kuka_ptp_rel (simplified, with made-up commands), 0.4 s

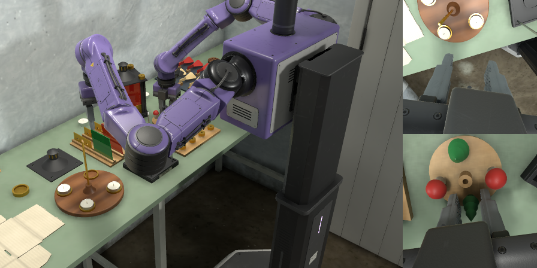R joints 100 -3 39 69 -39 -57 -43, 532 -15 25, 0 0 -100, 93 36 0, 30. L joints 122 107 74 129 -35 -137 50, 330 430 271, 0 0 -100, -43 -90 0, 46. Torso joints 799. Base. Camera -627 1095 986, 55 -62 -55, -74 -67 2

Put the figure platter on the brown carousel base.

R: PTP_REL {A1 8.27, A2 2.29, A3 2.06, A4 5.97, A5 3.85, A6 -3.96, A7 1.52}
